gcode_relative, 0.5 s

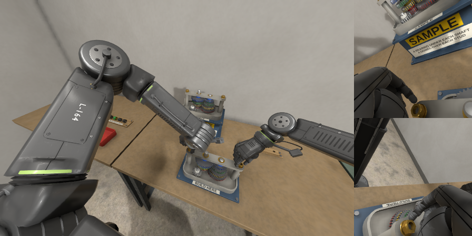R 467 -102 145, 0 0 -100, -59 80 0, 14, tips 13 20 104, 13 59 105, 5 36 63, -8 34 55, -18 32 50. L 464 108 145, 0 -1 -100, -80 -59 1, 15, tips 12 -20 104, 13 -58 105, 5 -37 62, -8 -34 55, -18 -33 50. Base. Camera 135 33 576, 72 31 -62, 39 -92 0

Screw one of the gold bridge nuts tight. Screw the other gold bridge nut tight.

T1 G91 G1 X-0.8 Y0.5 Z0.8 A0.2 B0.0 C5.7 S14.9
T2 G91 G1 X-0.1 Y-0.2 Z0.8 A0.1 B-0.2 C5.6 S14.3
